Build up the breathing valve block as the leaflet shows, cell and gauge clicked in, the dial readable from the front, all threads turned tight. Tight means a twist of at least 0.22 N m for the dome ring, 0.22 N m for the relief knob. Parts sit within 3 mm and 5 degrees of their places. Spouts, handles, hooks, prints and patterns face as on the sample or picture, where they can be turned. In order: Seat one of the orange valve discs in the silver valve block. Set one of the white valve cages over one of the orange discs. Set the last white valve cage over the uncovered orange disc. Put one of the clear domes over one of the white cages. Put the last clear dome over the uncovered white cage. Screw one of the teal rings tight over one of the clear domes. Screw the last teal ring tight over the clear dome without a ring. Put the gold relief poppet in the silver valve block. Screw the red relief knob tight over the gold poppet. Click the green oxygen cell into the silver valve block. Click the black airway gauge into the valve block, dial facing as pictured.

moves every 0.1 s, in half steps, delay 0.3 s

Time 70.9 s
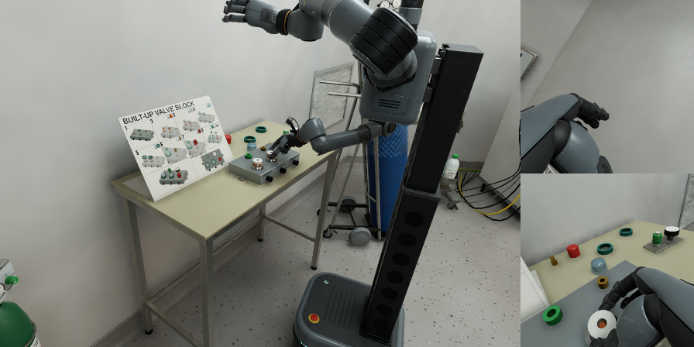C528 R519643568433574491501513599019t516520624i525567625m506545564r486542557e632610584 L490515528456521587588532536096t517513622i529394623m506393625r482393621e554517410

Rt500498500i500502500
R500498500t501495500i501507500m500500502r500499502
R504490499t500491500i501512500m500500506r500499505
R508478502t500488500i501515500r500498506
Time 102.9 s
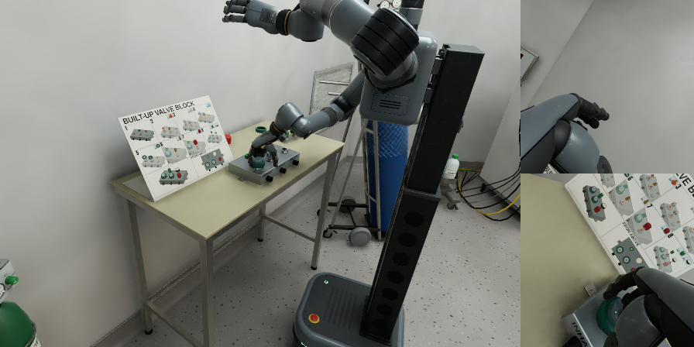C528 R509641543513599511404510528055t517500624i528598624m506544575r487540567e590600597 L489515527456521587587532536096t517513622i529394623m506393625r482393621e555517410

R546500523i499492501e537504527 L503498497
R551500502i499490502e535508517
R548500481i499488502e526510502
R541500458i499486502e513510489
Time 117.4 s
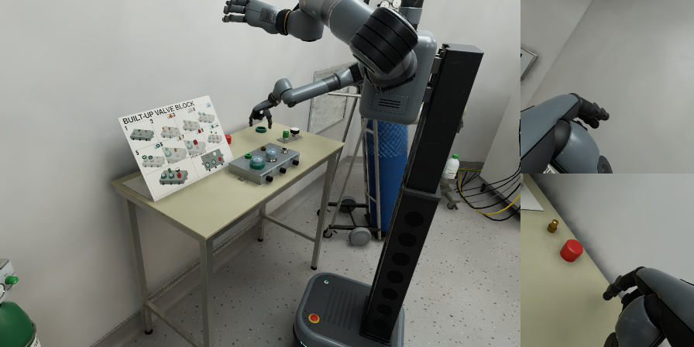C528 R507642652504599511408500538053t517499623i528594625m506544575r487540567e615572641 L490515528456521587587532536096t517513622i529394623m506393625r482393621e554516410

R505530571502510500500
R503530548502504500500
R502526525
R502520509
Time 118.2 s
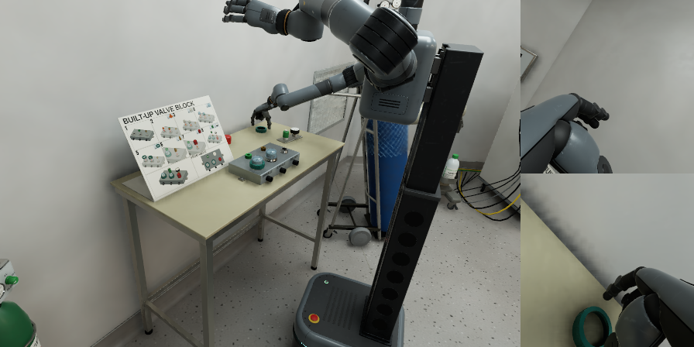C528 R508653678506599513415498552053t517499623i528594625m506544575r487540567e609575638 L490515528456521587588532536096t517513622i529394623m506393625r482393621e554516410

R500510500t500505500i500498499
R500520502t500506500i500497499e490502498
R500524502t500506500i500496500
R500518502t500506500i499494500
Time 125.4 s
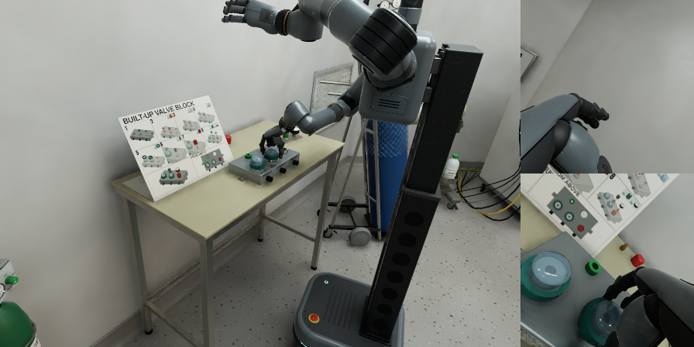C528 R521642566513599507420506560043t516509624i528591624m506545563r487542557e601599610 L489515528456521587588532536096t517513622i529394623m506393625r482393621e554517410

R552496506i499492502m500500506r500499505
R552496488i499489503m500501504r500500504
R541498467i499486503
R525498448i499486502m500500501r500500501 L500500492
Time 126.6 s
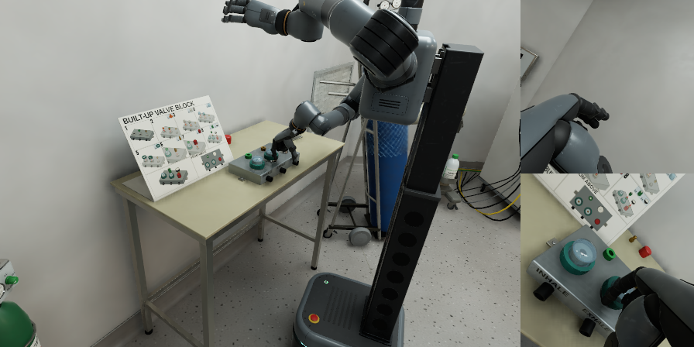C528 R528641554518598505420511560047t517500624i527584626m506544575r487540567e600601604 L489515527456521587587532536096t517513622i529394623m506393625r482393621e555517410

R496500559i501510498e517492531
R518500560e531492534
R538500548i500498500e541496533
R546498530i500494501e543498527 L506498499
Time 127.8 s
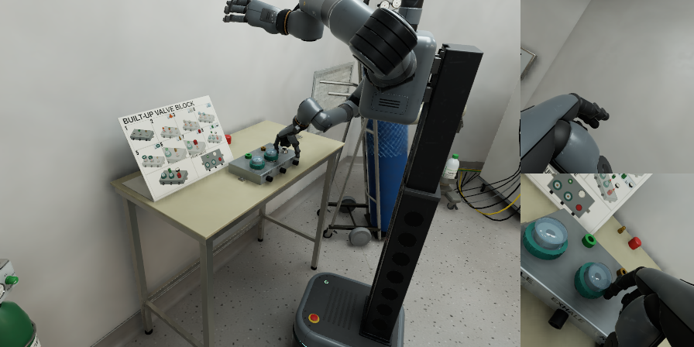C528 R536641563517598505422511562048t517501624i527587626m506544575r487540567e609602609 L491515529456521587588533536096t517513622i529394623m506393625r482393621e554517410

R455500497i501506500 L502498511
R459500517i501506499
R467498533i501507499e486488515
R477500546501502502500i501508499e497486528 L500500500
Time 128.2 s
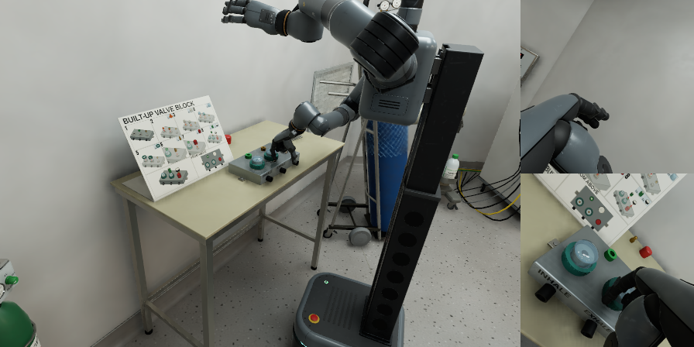C528 R528641553518598505421511560049t517500624i527587626m506544575r487540567e600602603 L489515527456521587588532536096t517513622i529394623m506393625r482393621e555517410

R480504557505504505500i501507499
R485510554508502510500 L502500509
R493510539511502515500
R499508520511500513500i500498500 L502498499
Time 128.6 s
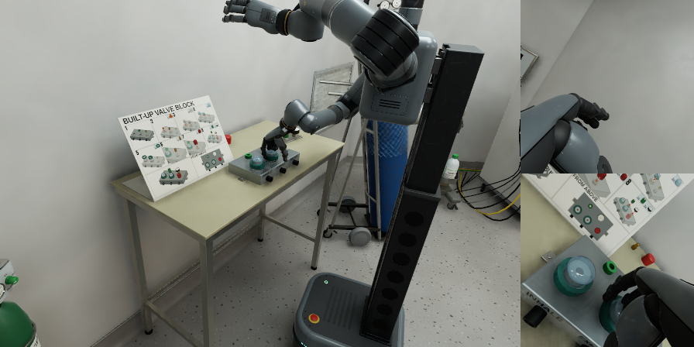C528 R521641558517598505420511559052t517500624i528593625m506544575r487540567e598600605 L489515527456521587587532537096t517513622i529394623m506393625r482393621e555517410

R501506504
R500502500501500502500i500498501
R499500498
R500500500 L501500502
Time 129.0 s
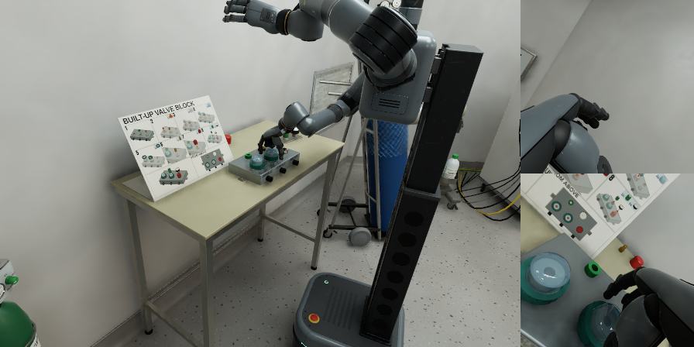C528 R519643567508599512420499560052t517500624i528594624m506544575r487540567e601599610 L490515528456521587588532536096t517513622i529394623m506393625r482393621e554517410

hold
R511494498496500493500
R518490492491500487500
R518488492491500487500
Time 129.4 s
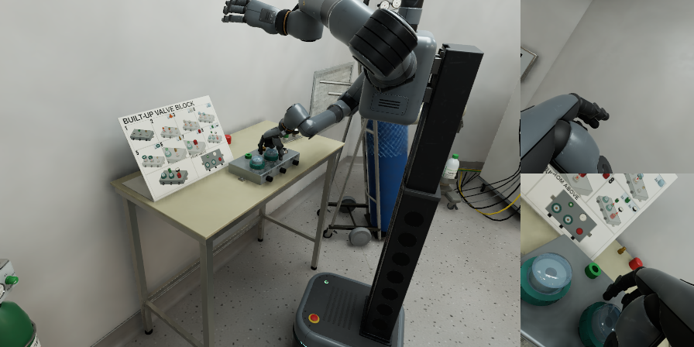C528 R518644567507599512420499560051t517501624i528593625m506544574r487540567e601599610 L490515528456521587588532536096t517513622i529394623m506393625r482393621e555517410

R519490496492500490500
R531494509496500493500i500496500 L501500502
R543498519
R551498508i499489501
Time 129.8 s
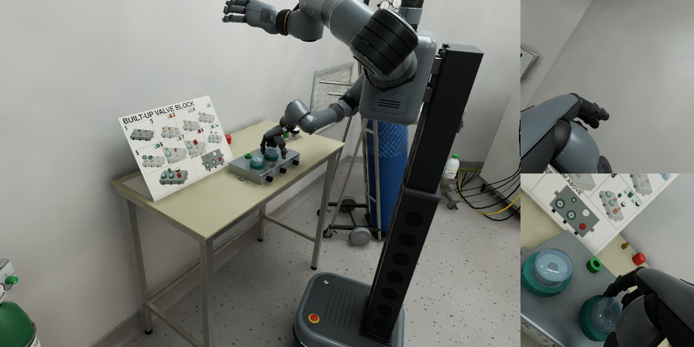C528 R521642566514599507420507560053t517501624i528596625m506544574r487540567e602599610 L490515528456521587588532536096t517513622i529394623m506393625r482393621e555517410

R552498488i499487502e531502509
R543498467i499486502e517504498
R527498449i499486502e502510484
R503500437i499491501e484512471 L496502491
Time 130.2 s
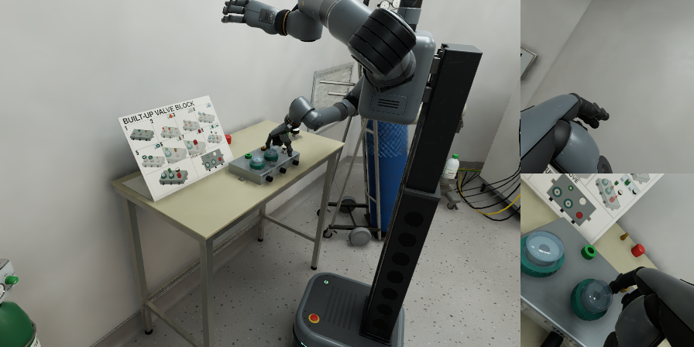C528 R530641569517598505421511560055t517501624i528600624m506544574r487540567e610600613 L489515529456521587588532536096t517513622i529394623m506393625r482393621e554517410

R484502440i500498500e471512466
R468500455i500502500e463506466
R460500472i501506499e461502472
R457500492i501508499e465496483 L502498507
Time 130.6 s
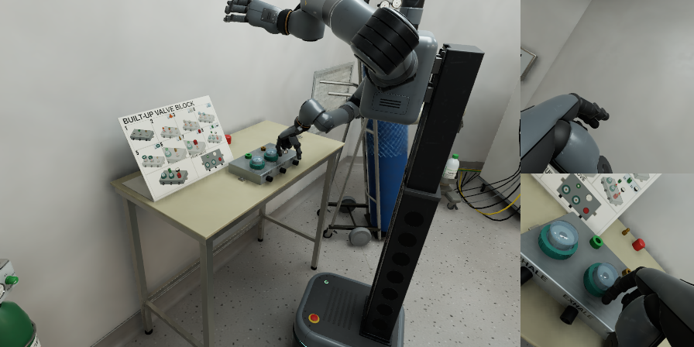C528 R535641559517598505421511560047t517501624i527584626m506544574r487540567e607602608 L490515528456521587587532536096t517513622i529394623m506393625r482393621e555517410

R456500510i501509499
R460500527i501510499
R471500544500502502500i501510499
R493500556i501508499
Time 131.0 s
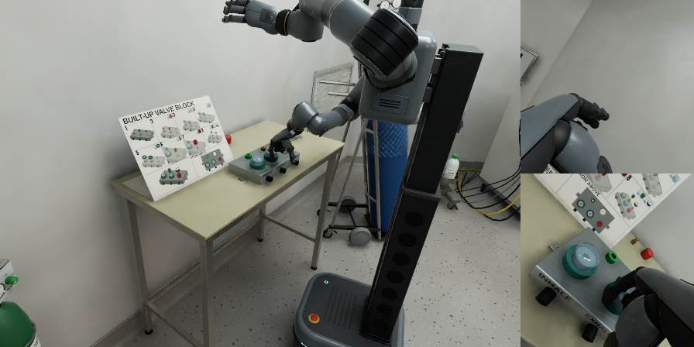C528 R528641554518598505420511559047t517500624i527584625m506544574r487540567e601602603 L490515528456521587587532536096t517513622i529394623m506393625r482393621e555517410

R514500559
R533500549i500499501
R537502534i500495502
R504506515498502508500i499492502e518496519
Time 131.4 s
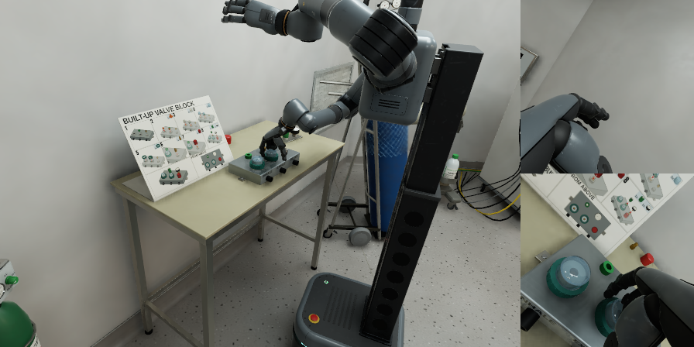C528 R521641562517598504420511559055t517500624i528600623m506544574r487540567e602600608 L489515527456521587588532536096t517513622i529394623m506393625r482393621e555517410

R468510505496502517500i499490502e500496510
R460512496495500521500i499491501e501498502 L497500497
R473510493495494521500i500496500e511498507 L496500499
R487506495495466513500i500499500e516482535
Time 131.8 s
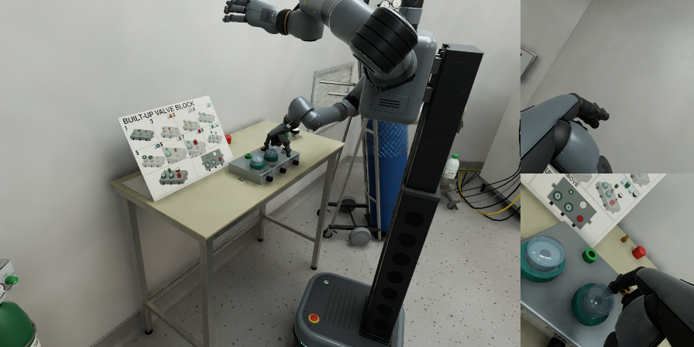C528 R524642569512599503420508560053t517501624i528597625m506544574r487540567e606599612 L490515528456521587588532536096t517513622i529394623m506393625r482393621e554517410

R496504499497434503500i500502500e517462564
R498504501500420500500m500500502
R496502501500416500500
R496502499498416500500m500501503e496434567
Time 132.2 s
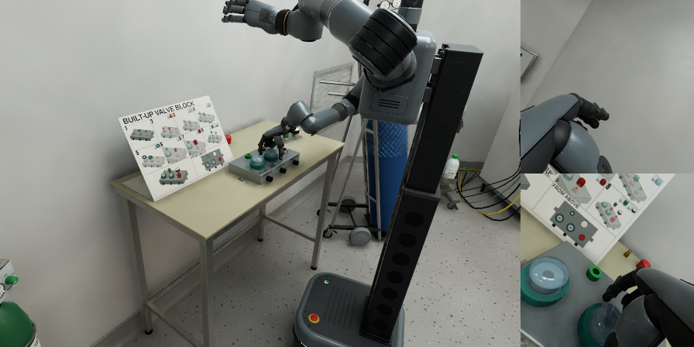C528 R518644567501600500414501551050t517501624i528591625m506544573r487540567e608598615 L489515528456521587588532536096t517513622i529394623m506393625r482393621e554517410

R497502497499416498500
R499502498499416498500m500501503
R500502498498416500500m500501503 L500500500
R500502498498418500500
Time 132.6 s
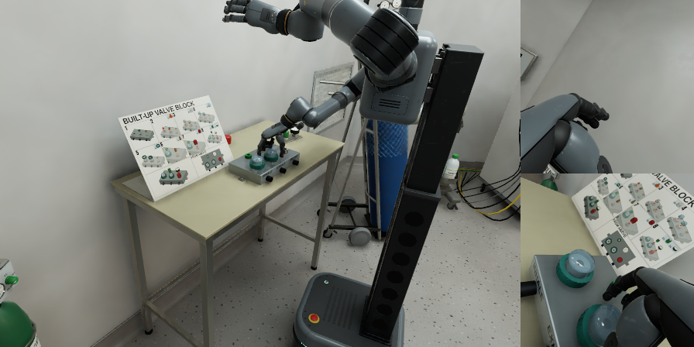C528 R517644567500600501400500492051t517500624i528592625m506543573r487540567e608586630 L490515528456521587588532536096t517513622i529394623m506393625r482393621e555517410

R499502496499420498500
R499502498499426498500m500500503
R498502500499430498500
R499500496499446498500
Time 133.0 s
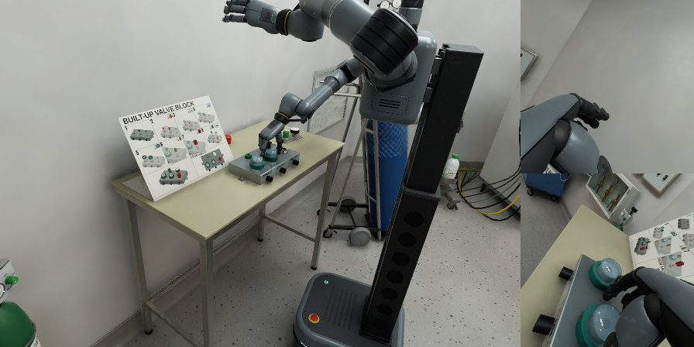C528 R517644567499600501425500434052t517500624i528592625m506544574r487540567e599568639 L490515528456521587587532536096t517513622i529394623m506393625r482393621e555517410

R503498495499474498500
hold
R502500500500500500500
Rm500500499
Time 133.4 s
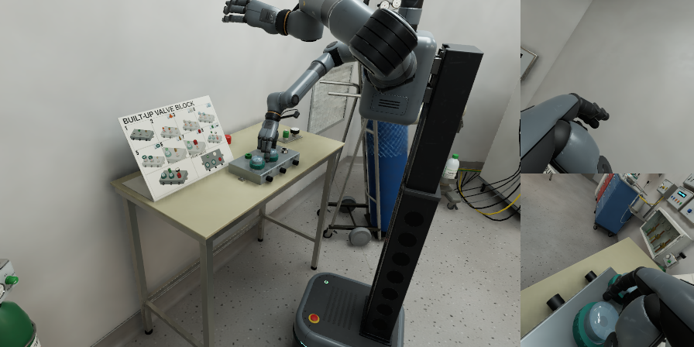C528 R516644566500600500468500405051t517500624i528592625m506544577r487540567e584553638 L489515528456521587587532536096t517513622i529394623m506393625r482393621e555517410

hold
R500500500t500505500i500497500m500500498
hold
Ri500497500
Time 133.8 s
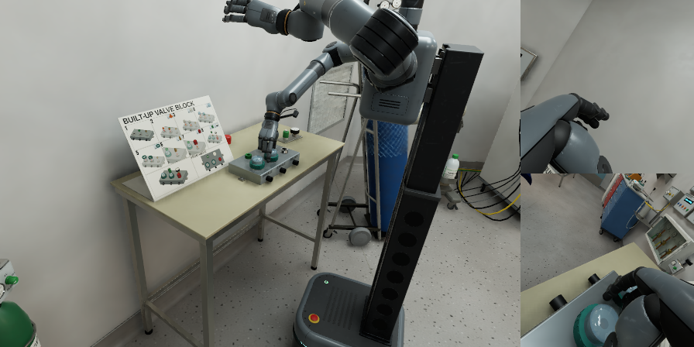C528 R516644566500600500468500405052t517500624i528592625m506544577r487540567e584553638 L490515528456521587587532536096t517513622i529394623m506393625r482393621e555517410

Rt500504500i500496500
Rt500504500
Rt500504500i500497500
Rt500499500i500496500
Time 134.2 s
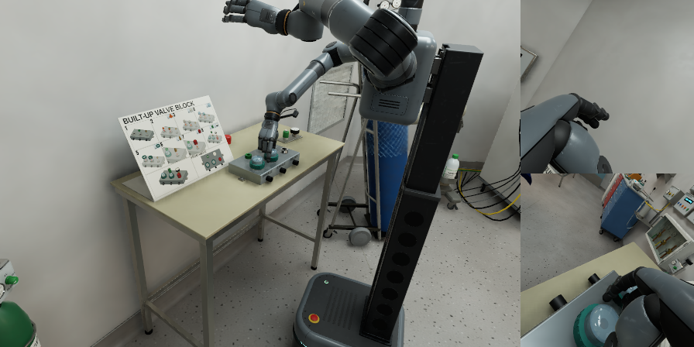C528 R516644566500600500468500405046t517505624i527590625m506544575r487540567e584553638 L490515528456521587588532536096t517513622i529394623m506393625r482393621e555517410

hold
Ri500496500
Ri500496500
R500502502502514500500t500499500i500496500
R501502504502538500500i500496500
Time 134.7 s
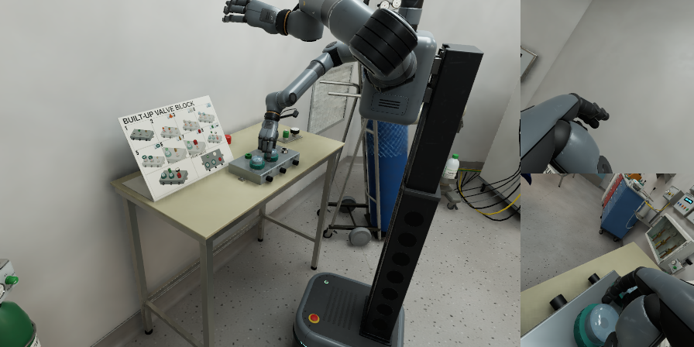C528 R516644566500600500468500405043t517505624i527583625m506544575r487540567e584553638 L490515528456521587588532536096t517513622i529394623m506393625r482393621e554517410

R503500503500554500500i500495500
R504500499498558501500i500495500
R504500501500560502500i500498500
R503502505502562500500t500509500i499491498m500500499r500500499
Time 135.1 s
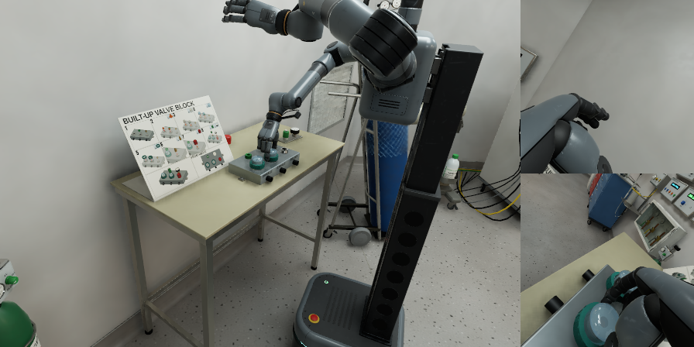C528 R516644567501600501446501416041t517504624i526579625m506544575r487540567e588555640 L489515528456521587588532536096t517513622i529394623m506393625r482393621e555517410

R501502504502562500500t501523499i498479495m500500497r500500497
R501502504500562502500t502535495i497468489
R503502505500562502500t503534495m500500497r500500497
R503502505502560500500t504536493i497467488m500500497r500500497
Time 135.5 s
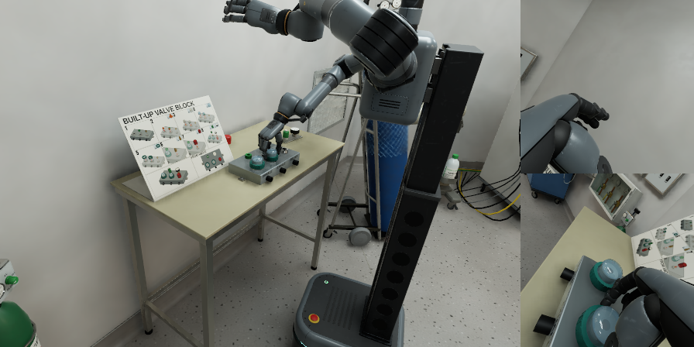C528 R517644567501600500415501448037t516507624i526575625m506544574r487541566e600570639 L490515528456521587588532536096t517513622i529394623m506393625r482393621e555517410

R503502505502560500500t506535494i497466488m500500497r500500497
R503502505502562500500t507534494m500500497r500500497
R503502503502562500500i497466488m500500497r500500497e502546457
R505502503502560500500
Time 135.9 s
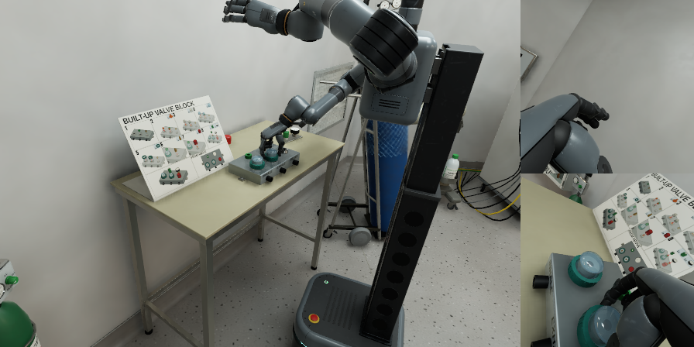C528 R517644567501600500401501485035t513509623i526575625m506544570r487541562e606580634 L490515528456521587588532536096t517513622i529394623m506393625r482393621e555517410

R506502501500560500500t507534494m500500497r500501497
R506502499500560500500
R506502499502560500500e485534445
R506502499502560499500m500501498r500501499
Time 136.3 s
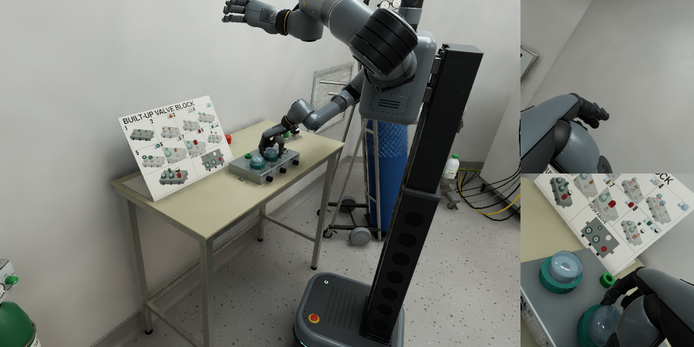C528 R517644567500600499407500537035t515509624i526575625m506544567r487541558e607593622 L489515528456521587588532536096t517513622i529394623m506393625r482393621e555517410

R507502498500560498500
R507502498500560500500
R509502498502560499500t511533494r500501500
R509502496502560499500e474516438
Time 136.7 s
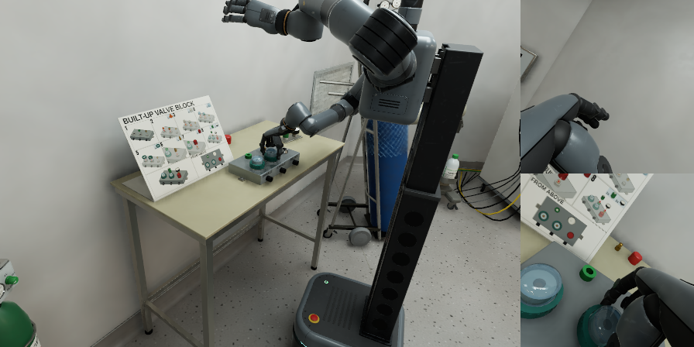C528 R518644567500600499433500574035t512509623i526576625m506545564r487542557e604600609 L489515528456521587588532536096t517513622i529394623m506393625r482393621e554517410

R507502496500548498500
R507502496500524498500
hold
R504498501500496500500
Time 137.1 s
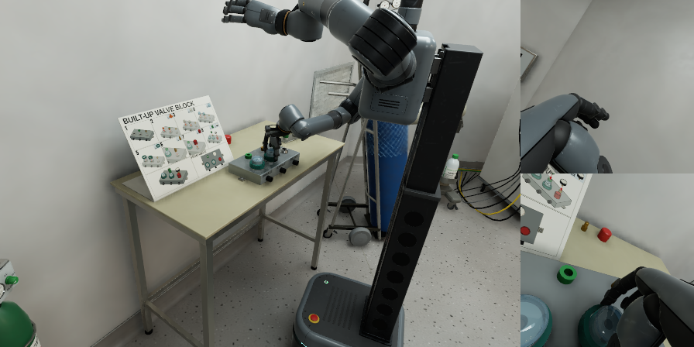C528 R517644567500600500468500595034t513510623i526576625m506545564r486543557e600604597 L489515528456521587588532536096t517513622i529394623m506393625r482393621e555517410

hold
Rt511532494
hold
hold
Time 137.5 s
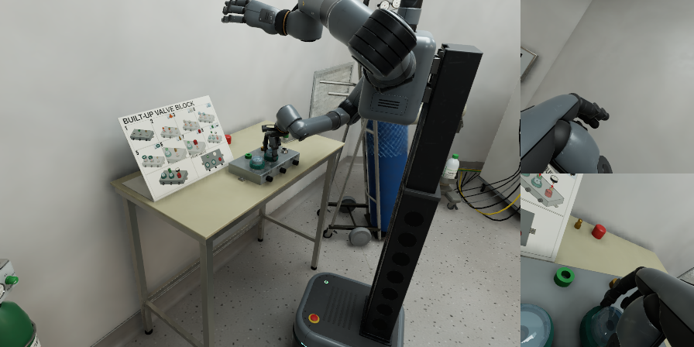C528 R517644567499600500468500595034t514510623i526576625m506545564r486543557e599604596 L489515528456521587588532536096t517513622i529394623m506393625r482393621e555517410

R504498499t505517499i498482496
Rt499500500i500500501
R504496499t500499500i500501500
Rt500499500i500501500
Rt501498500i500501499
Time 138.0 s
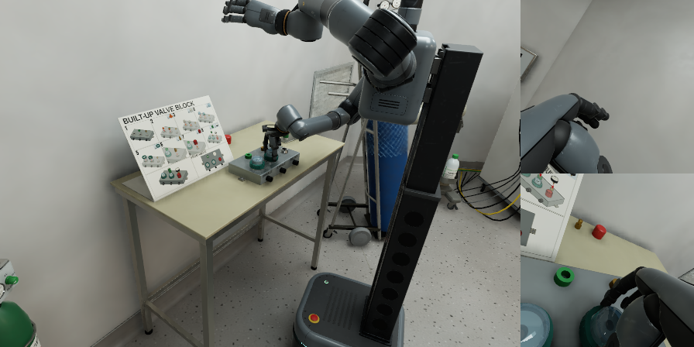C528 R517644567499600500468500595035t515510624i526576625m506545564r486543557e600604596 L489515528456521587588532536096t517513622i529394623m506393625r482393621e555517410

R502498500t500498500i500501500
R500488500t501494500i501509500m500499504r500499504
R500476500t501491500i501515500m500498507r500498506
R500462498t502494500i501512499m500498507r500497507
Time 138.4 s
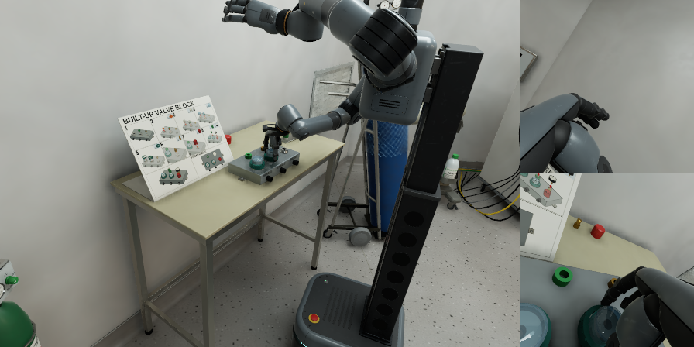C528 R518643567500600500469500595039t515507624i527580625m506545564r486543557e600604596 L490515528456521587588532536096t517513622i529394623m506393625r482393621e554517410

R499452498t501498500i500505500m500500506r500498506e504508476
R499460498t501501500i500499500m500501505e512516458
R500476498500500500500e516514461 L500500498
R502490500m500500502r500500501e510508478
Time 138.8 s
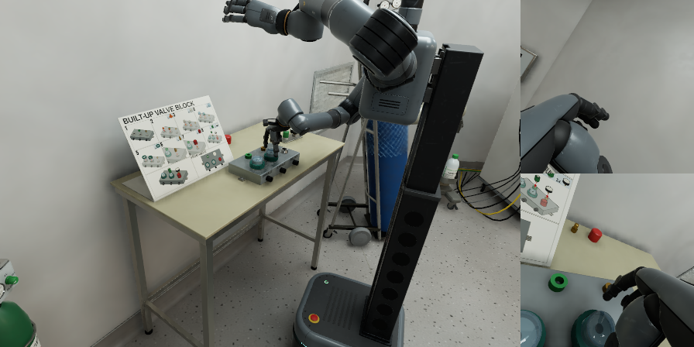C528 R518635567499600500469500595052t516500624i528593625m506543571r487540564e599604594 L490515528456521587588532536096t517513622i529394623m506393625r482393621e554517410

hold
R500500502
hold
L500500502
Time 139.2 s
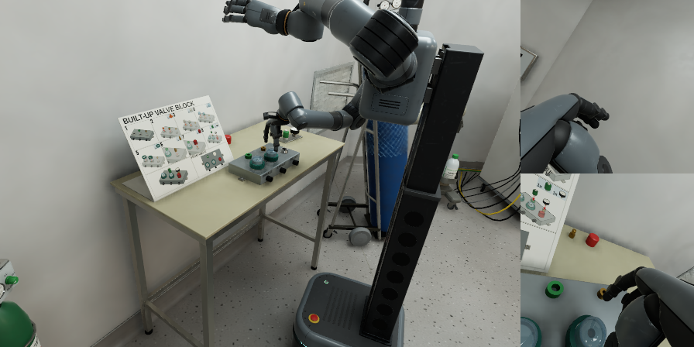C528 R518632567500600500469500595051t516501624i528591625m506544575r487540566e601606589 L490515527456521587588532536096t517513622i529394623m506393625r482393621e555517410

hold
R500492498t500505500i499495500e505502489
R500480500t500511500i499490500e509506469
R492472506t500511500i499489500e503504472
